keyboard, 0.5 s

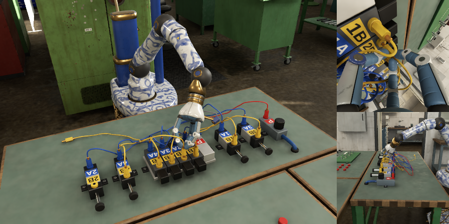R 34 603 749, -28 69 -66, -28 -72 -63, 10, tips 0 -17 146, 10 6 146, -9 5 145. Base. Camera 701, -2 53 85, 100 3 0

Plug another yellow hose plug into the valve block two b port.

> f22 w3 x10
